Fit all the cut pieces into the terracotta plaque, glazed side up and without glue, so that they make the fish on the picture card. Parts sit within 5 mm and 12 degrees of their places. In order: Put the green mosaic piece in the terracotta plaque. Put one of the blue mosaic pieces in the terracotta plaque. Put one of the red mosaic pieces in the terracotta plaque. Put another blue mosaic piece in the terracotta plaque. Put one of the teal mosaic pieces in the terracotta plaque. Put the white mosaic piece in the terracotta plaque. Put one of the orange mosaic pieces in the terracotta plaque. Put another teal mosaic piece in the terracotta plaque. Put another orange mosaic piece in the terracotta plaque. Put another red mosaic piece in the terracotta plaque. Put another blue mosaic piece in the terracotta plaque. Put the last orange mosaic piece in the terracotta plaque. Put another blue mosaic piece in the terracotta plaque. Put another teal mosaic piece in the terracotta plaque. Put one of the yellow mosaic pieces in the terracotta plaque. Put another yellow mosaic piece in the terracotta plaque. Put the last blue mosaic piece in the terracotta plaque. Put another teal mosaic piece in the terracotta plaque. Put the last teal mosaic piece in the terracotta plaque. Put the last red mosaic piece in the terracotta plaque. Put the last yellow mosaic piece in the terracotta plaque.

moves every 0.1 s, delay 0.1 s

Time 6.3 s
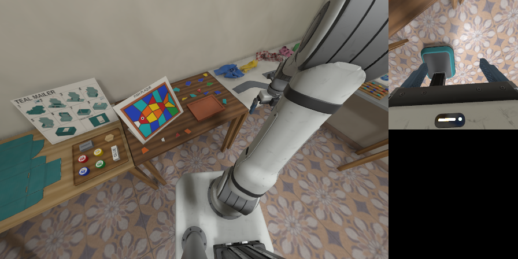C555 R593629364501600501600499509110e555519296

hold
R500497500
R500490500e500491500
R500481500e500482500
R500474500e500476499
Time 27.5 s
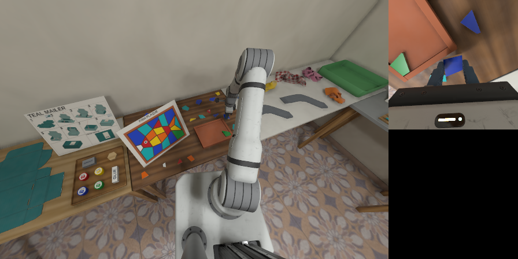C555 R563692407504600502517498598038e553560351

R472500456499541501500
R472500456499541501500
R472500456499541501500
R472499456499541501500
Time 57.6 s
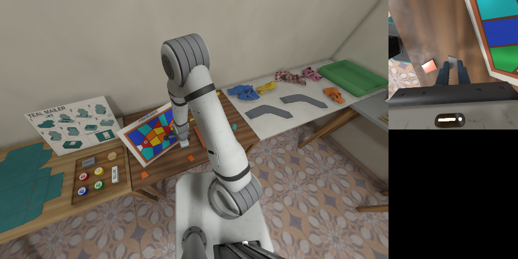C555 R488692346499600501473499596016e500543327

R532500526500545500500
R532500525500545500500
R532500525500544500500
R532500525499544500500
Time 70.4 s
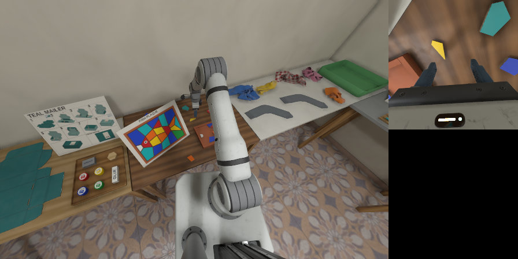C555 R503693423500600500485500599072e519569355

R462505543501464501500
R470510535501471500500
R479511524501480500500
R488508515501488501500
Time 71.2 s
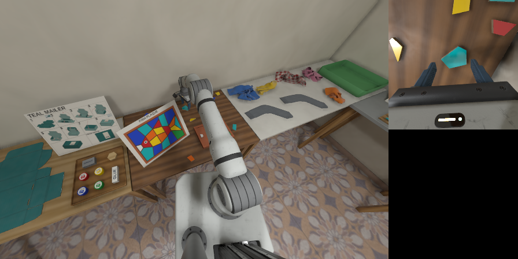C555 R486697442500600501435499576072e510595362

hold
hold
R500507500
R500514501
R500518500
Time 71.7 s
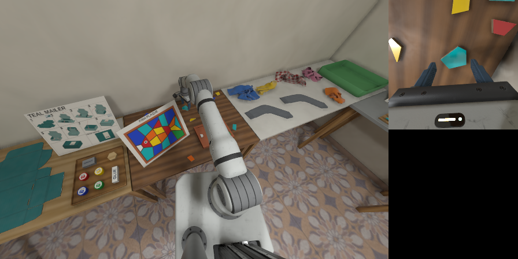C555 R486700442499600501435499576072e510597362

R500516500
R500510500
R500506500500500500485
R499501500
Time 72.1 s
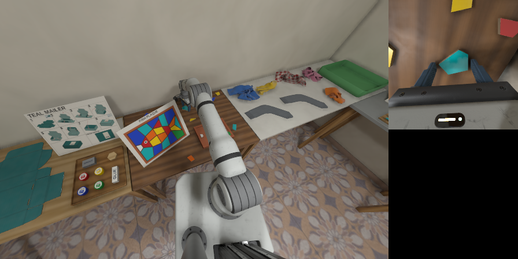C555 R486704442499600501435499576072e510601363

R499500499
hold
hold
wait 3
R500491499
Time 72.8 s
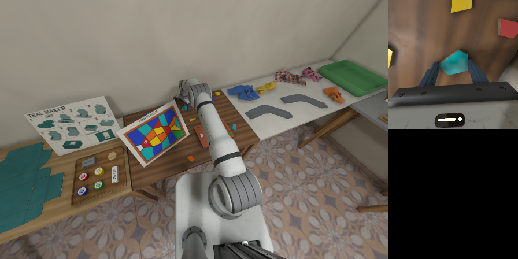C555 R486705442500600501435499576061e510601363

R500483499
R501475497500501500500
R504475492499503500500
R509477482500506500500
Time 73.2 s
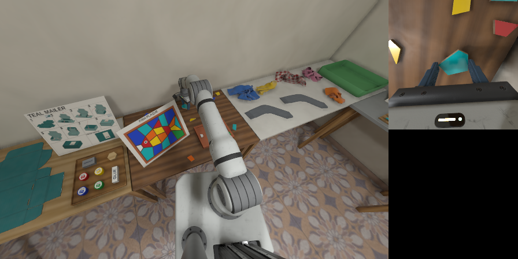C555 R487696440499600501436499577061e510593361

R515482469500510500500
R521489454500514500500
R526495444499517500500
R529499438499519499500
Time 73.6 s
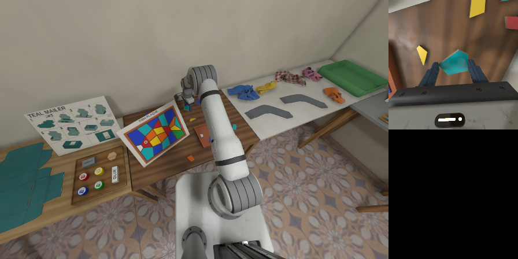C555 R493692427499600502449498586061e513577357

R530500437499519499500
R529500437499519500500
R529500438499519500500
R529500438499519500500
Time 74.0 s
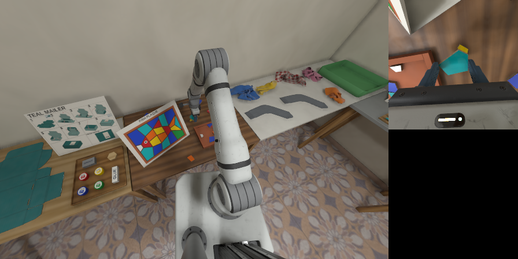C555 R506692399499600502476498597061e519556347

R529500438499519499500
R529499438499519499500
R528500440499519500500
R525503447499516500500
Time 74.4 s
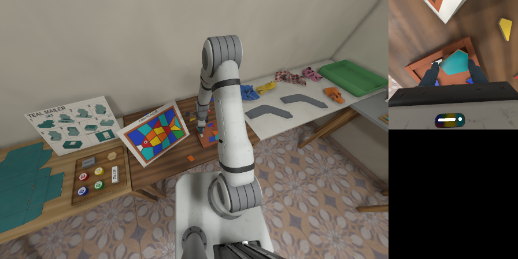C555 R516692377500600501500499600061e523548342

R520507457499513500500
R513508471500509500500
R508506483500505500500
R504502492
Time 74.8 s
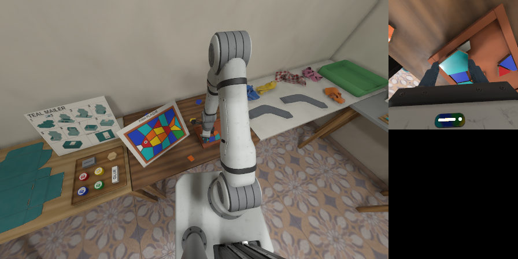C555 R524695361500600501517499599061e527545340

hold
hold
hold
R500501501500501500500
R500504501
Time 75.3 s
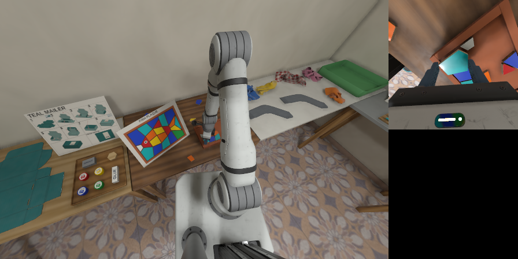C555 R524695361500600501517499599061e527545340

R501506501
R501506501
R500506500
R500505500
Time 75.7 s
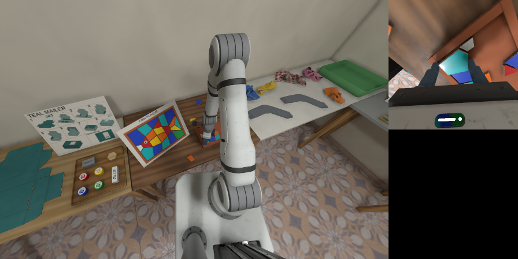C555 R525697361500600501518499598061e527547342

R500506500
R500506500
R500505500500500500510
R500502500500500500506
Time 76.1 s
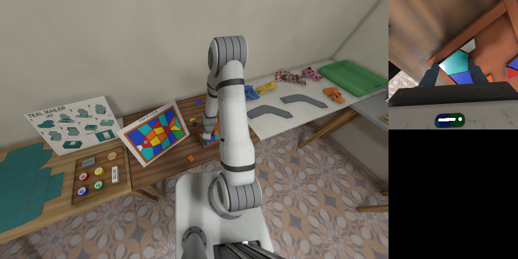C555 R524700361500600501518499598061e527549344

hold
hold
R500500500
hold
hold
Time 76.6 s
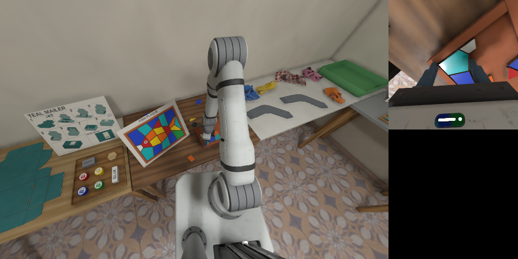C555 R524700361500600500518500598067e527549344

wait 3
R499494499
R498487497500498500481
R493483491500493500500
R486485482500488500500
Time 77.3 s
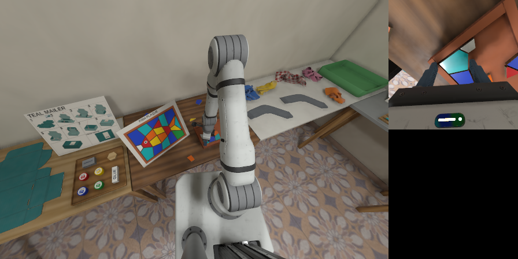C555 R524697360500600501517499598067e527547342

R477491472500481500500
R470496464500475500500
R464499457500470500500
R463501454500468500500
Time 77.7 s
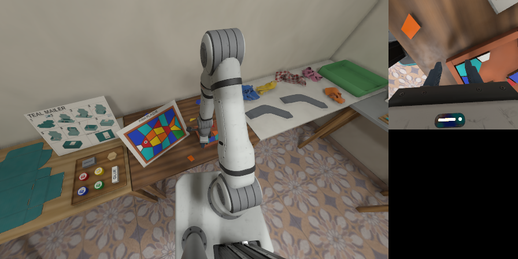C555 R514693348500600501487499599048e516542334

R467505458500471500500
R474510466500477500500
R482511478500484500500
R489508487500490500500
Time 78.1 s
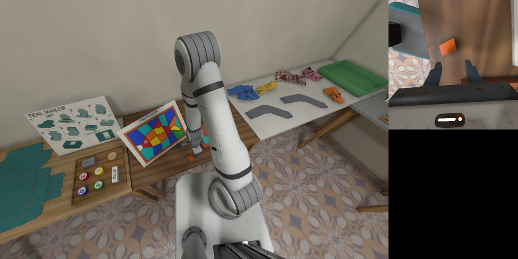C555 R501696333500600501452499588048e501544330

R495504494
hold
R500500500
hold
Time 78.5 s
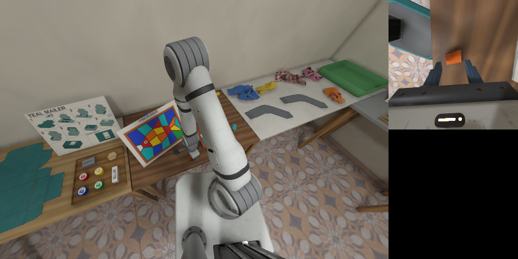C555 R499697330500600501447499585048e499546330

hold
R500507500
R501515501500499500500
R501519501
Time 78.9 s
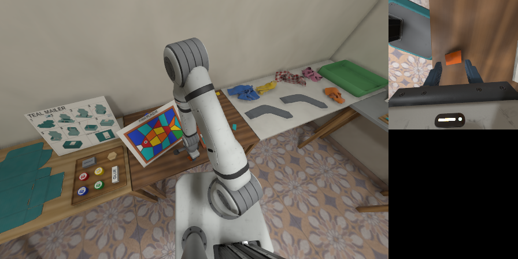C555 R499699330500600501447499585048e499546331

R500517500
R500511500
R500506500500500500486
R500502500
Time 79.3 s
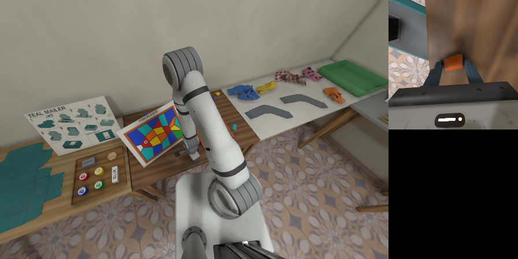C555 R499705331500600501446499584046e496554336

R499500499
hold
hold
hold
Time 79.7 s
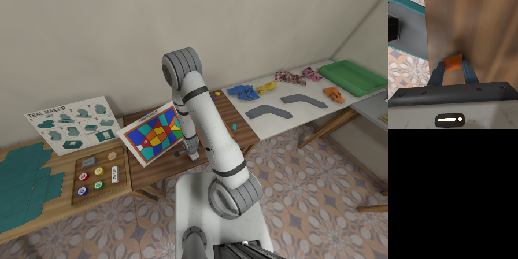C555 R499705330500600501446499584037e495554335

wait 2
R500492500
R500483500
R502476501500502500500
R504475505500505500500
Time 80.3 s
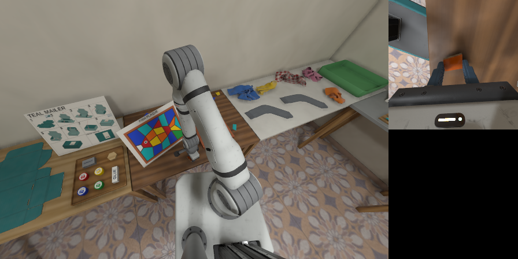C555 R499701330500600501446499584037e498548332

R509478514500514500500
R514483523500523500500
R520491533500533500500
R525497540500539500500
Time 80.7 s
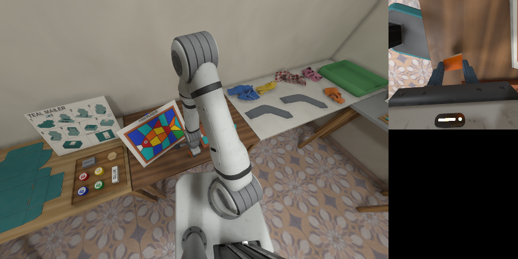C555 R503693337500600501467499594037e509541330

R528501543499543500500
R529501544500544500500
R528501544500544499500
R528500544500544499500
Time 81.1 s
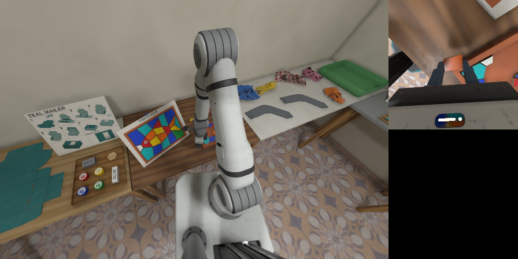C555 R515693355499600501527500596037e521543337

R528500544500544500500
R528501543500543500500
R524504538501538500500
R519507530500531499500
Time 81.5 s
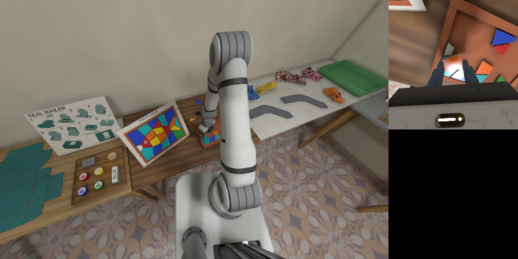C555 R524693370499600500572501569037e529546341

R512507520500521499500
R508505513500513500500
R504503506501506500500
hold
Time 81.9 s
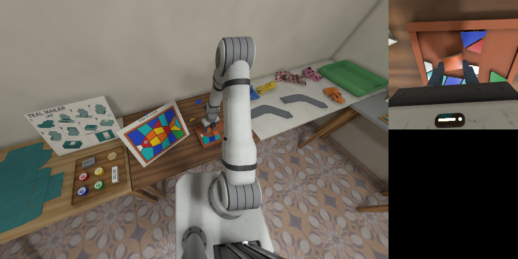C555 R530695380500600500591500542037e533550345

hold
hold
hold
R499501499500499500500
R499503499
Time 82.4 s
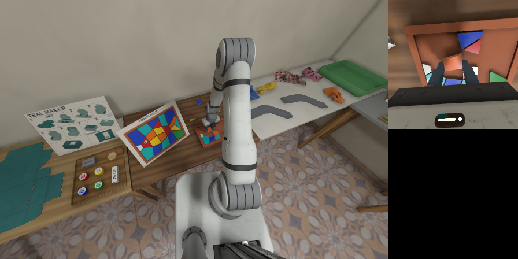C555 R531696380500600501592500540037e533551346

R499505499500499500500
R500506500500499500500
R500506500
R500505500
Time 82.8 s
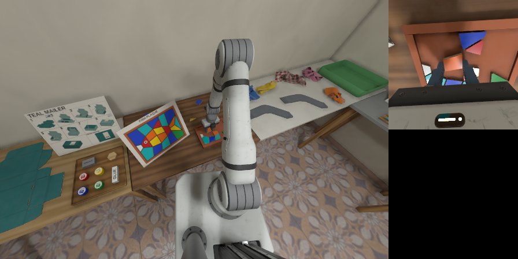C555 R530698380500600501591500541037e533552347

R500505500
R500505500500500500510
R500503500500500500506
hold
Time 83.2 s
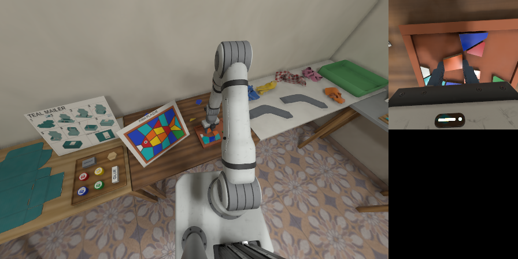C555 R531700380500600501591500542038e533554348

hold
hold
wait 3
R500494500
R500487503500501500496
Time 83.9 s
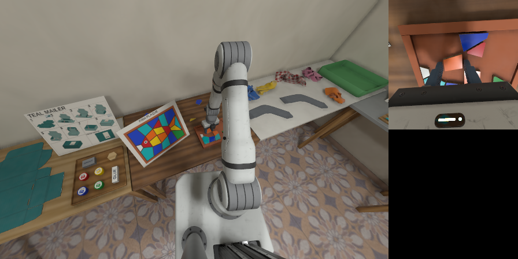C555 R530700380500600501591500542043e533554348

R501483512500504500500
R502484524500507500500
R503490539500510500500
R503495550500513500500
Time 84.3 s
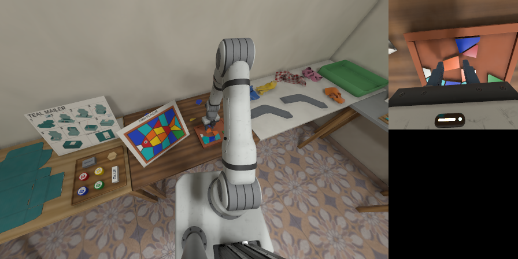C555 R531694385500600501593500537039e533551346

R504499559500516500500
R505500564500517500500
R505500566500518500500
R505501564501518500500
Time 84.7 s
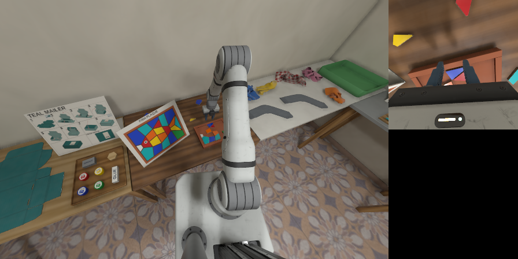C555 R532693407500600500599500517039e535559352

R504505555501515500500
R503510545501512500500
R502510531501508500500
R501508519501505500500
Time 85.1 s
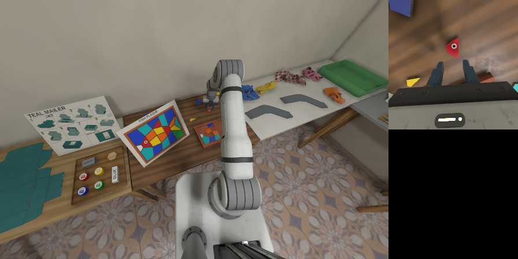C555 R534696432500600501600500494039e536577361

R501503508
R500501502500501500500
hold
hold
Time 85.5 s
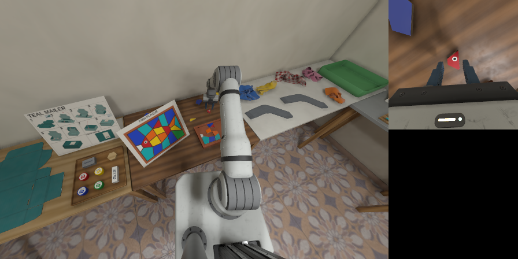C555 R534697435500600501600500491039e536580362

hold
R500507500
R500514499
R500518499
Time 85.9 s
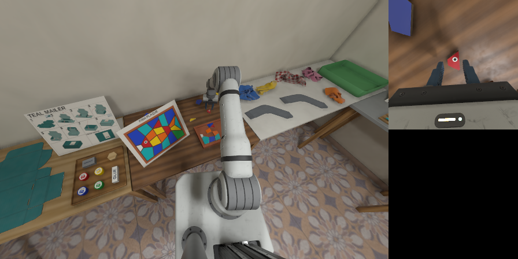C555 R534700435500600501600500491039e536582363

R500515500
R500510500
R500506500500500500485
hold
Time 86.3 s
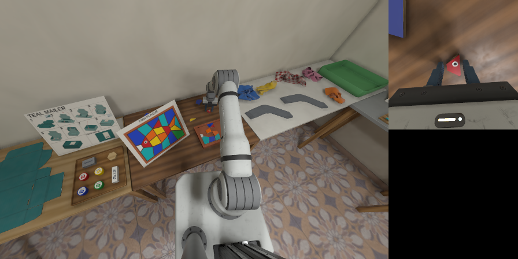C555 R534705435500600501600500491038e536585364

hold
hold
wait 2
R500491500
R500483500
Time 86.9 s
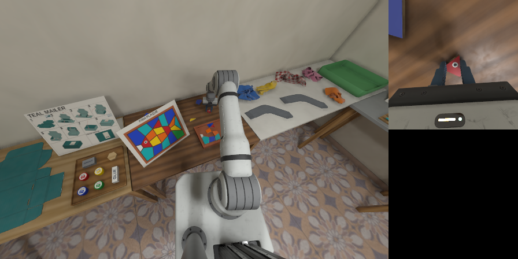C555 R534705435500600501600500491028e536585364

R500476497501499500500
R499475492500498500500
R496477480500495500500
R493483467500492500500
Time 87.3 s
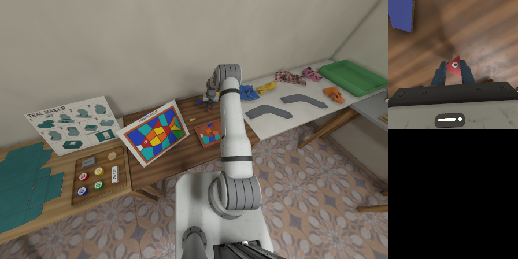C555 R534695433500600501600500493028e536578361

R491490451500489500500
R489496440499486500500
R488499434499485500500
R487500433500485500500
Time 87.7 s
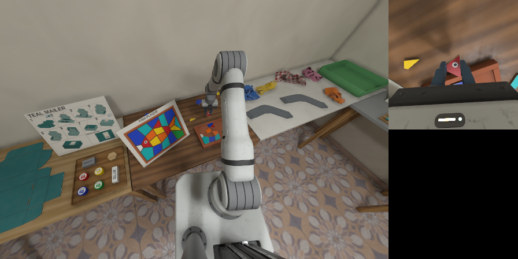C555 R530692413500600501600500509028e534563354

R488500433500485500500
R488501435499485500500
R490504444499487500500
R492507455499489500500
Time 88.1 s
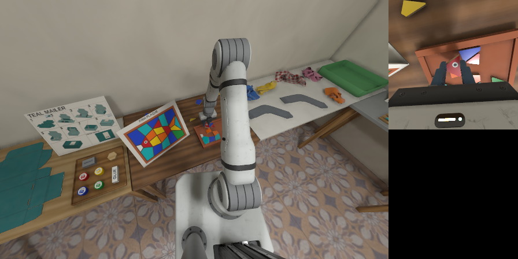C555 R525692386500600502595500530028e530551346

R495508469500492500500
R496506481500495500500
R498503491
hold
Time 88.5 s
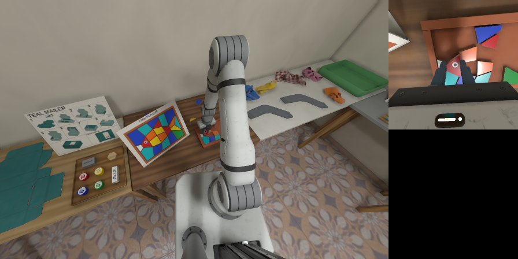C555 R523695375500600502592500539028e527549343

hold
hold
R500501500
R500503500
R500504500
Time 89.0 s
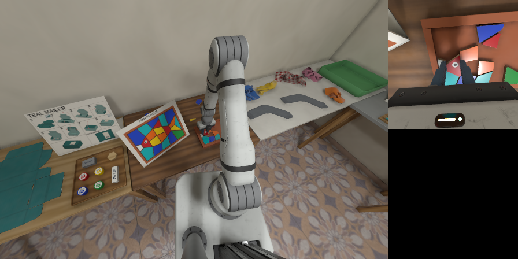C555 R523696375500600501592500539028e527549344

R500505500
R500505500
R500506500
R500505500500500500510
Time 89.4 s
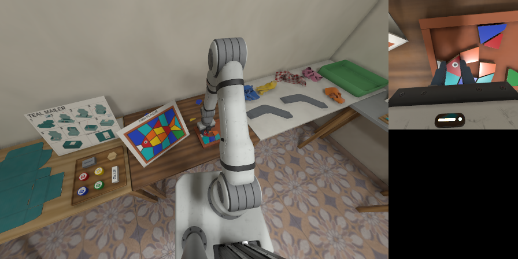C555 R523698375500600501592500539028e527550345

R500503500500500500506
hold
hold
hold
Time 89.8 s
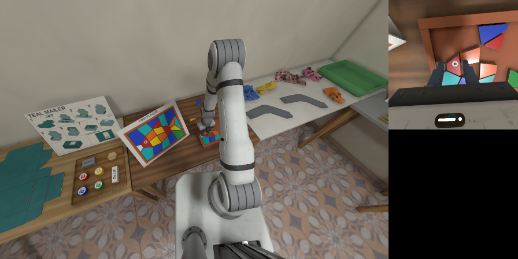C555 R523699375500600501592500539034e527552346

hold
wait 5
R501494501
R503487502500501500500
R511481506500503500500
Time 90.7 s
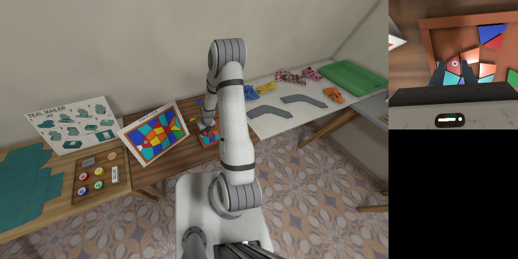C555 R523697375500600501592500539034e527551345

R520481510500505500500
R532487518500508500500
R542495524500510500500
R550498529499512500500
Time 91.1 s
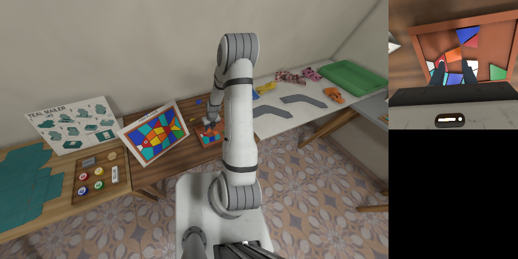C555 R533691380500600501595500531034e533547343

R553498530500513500500
R547497527500511499500
R538497521500509499500
R526498515500506499500
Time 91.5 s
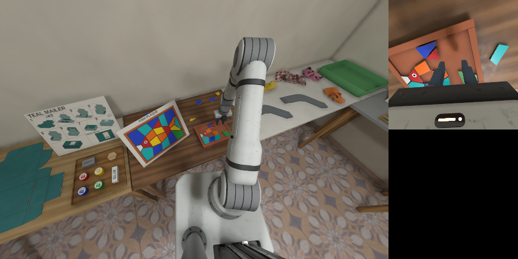C555 R554690392500600501599500514034e548551346

R516499509500504500500
R507499504
hold
R500500500
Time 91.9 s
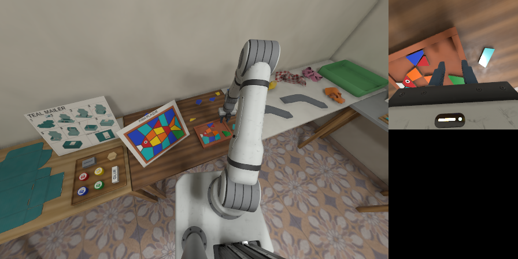C555 R558690395500600501599500511034e551552346

hold
hold
B502500503
B509500510
B518500522
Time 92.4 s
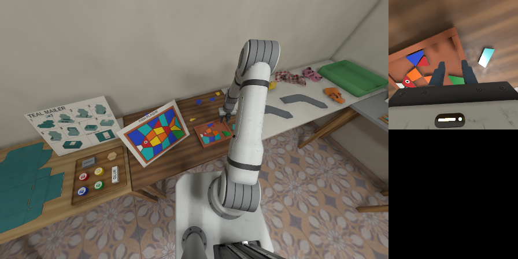C555 R558690395500600501599500511034e551552347

R499501502 B527501536
B534502550
R499500500 B540503559
R499500500 B544505565
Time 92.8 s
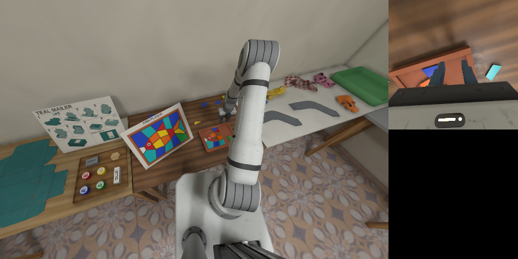C555 R558690395500600501599500511034e551552346

B546506567
B545507564
B541509555
B533510539
